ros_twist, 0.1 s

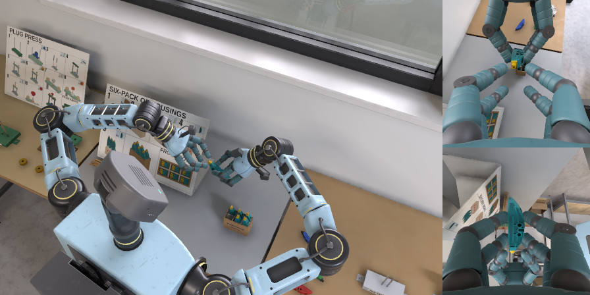R 429 -7 263, -25 66 -71, -94 -34 0, 16, tips 18 -16 130, 19 15 130, -19 14 131, -19 -18 131. L 411 54 289, 24 -67 -70, -94 -34 1, 22, tips 19 19 131, 19 -19 131, -19 -19 131, -19 19 131. Base. Camera -215 -414 1290, 54 34 -77, 56 -83 2

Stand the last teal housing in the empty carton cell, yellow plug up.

right_twist: {linear: {x: 0.000, y: 0.000, z: 0.000}, angular: {x: 0.00, y: 0.00, z: 0.00}}
right_gripper: {position: 0.001}
right_thumb: {thumb_x: 0.000, thumb_y: 0.000, thumb_z: 0.000}
right_index: {index_x: 0.000, index_y: 0.000, index_z: 0.000}
right_middle: {middle_x: 0.000, middle_y: 0.000, middle_z: 0.000}
right_ring: {ring_x: 0.000, ring_y: 0.000, ring_z: 0.000}
left_twist: {linear: {x: 0.008, y: -0.008, z: -0.008}, angular: {x: -0.01, y: 0.02, z: -0.02}}
left_gripper: {position: 0.013}
left_thumb: {thumb_x: 0.000, thumb_y: 0.000, thumb_z: 0.000}
left_index: {index_x: 0.000, index_y: 0.000, index_z: 0.000}
left_middle: {middle_x: 0.000, middle_y: 0.000, middle_z: 0.000}
left_ring: {ring_x: 0.000, ring_y: 0.000, ring_z: 0.000}
cmd_vel: {linear: {x: 0.000, y: 0.000}, angular: {z: 0.00}}
